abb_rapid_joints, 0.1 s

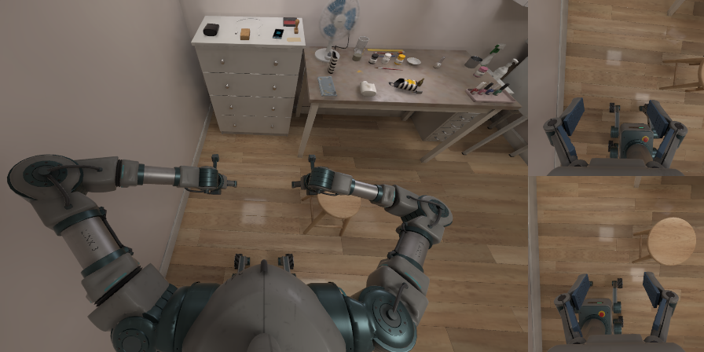R joints 82 50 -79 128 -118 89 -106, 467 -176 866, 37 1 -93, 1 -100 -1, 84. L joints -49 141 44 127 -107 54 -91, 470 180 865, 37 -1 -93, 0 -100 1, 96. Torso joints 269. Base. Head 0 60. Camera 120 0 1555, 50 0 -87, 0 -100 0
T_ROB_R: MoveAbsJ [82.5,50.5,-78.9,127.7,-117.6,89.3,-105.6], vmax, fine, tool0;
T_ROB_R: g_MoveTo 84.1;
T_ROB_L: MoveAbsJ [-49.4,140.6,44.4,127.3,-106.6,54.1,-90.6], vmax, fine, tool0;
T_ROB_L: g_MoveTo 96.0;
Set_torso [269.2];
Set_base [0.0,0.0,0.0];
Set_head [0.1,60.1];

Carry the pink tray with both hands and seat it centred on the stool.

T_ROB_R: MoveAbsJ [82.5,50.7,-78.9,127.9,-117.6,89.3,-105.6], vmax, fine, tool0;
T_ROB_L: MoveAbsJ [-49.3,140.7,44.5,127.4,-106.5,54.3,-90.4], vmax, fine, tool0;
Set_base [0.0,-5.0,0.0];
